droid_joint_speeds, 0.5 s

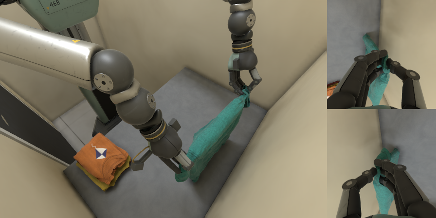R joints 95 14 -108 49 -53 3 -50, 820 -134 331, 47 12 -87, -88 4 -47, 1, tips 0 -19 142, 23 -7 143, 0 0 146, -23 -7 143. L joints 90 25 -93 47 -59 -1 -68, 824 236 338, 47 -13 -87, 88 3 47, 2, tips 0 18 143, 23 4 144, 0 -1 147, -23 6 144. Torso joints 906. Base. Camera 877 -256 785, -40 41 -82, 74 68 -2

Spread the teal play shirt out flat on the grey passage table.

[-0.08, 0.08, 0.01, 0.23, -0.07, -0.09, 0.10, 1.00, 0.000, 0.000, 0.000, 0.000, 0.000, 0.000, 0.000, 0.000, 0.000, 0.000, 0.000, 0.000, -0.11, 0.11, 0.01, 0.26, -0.05, -0.10, 0.11, 1.00, 0.000, 0.000, 0.000, 0.000, 0.000, 0.000, 0.000, 0.000, 0.000, 0.000, 0.000, 0.000, 0.000, 0.000, 0.000, 0.000]
